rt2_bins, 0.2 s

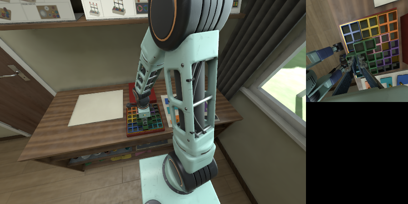R 347 114 117, 1 1 -100, 100 0 1, 6. Base. Camera -4 121 734, 63 -12 -77, -18 -98 0

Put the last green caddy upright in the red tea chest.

0 130 129 125 128 128 128 255 128 128 128
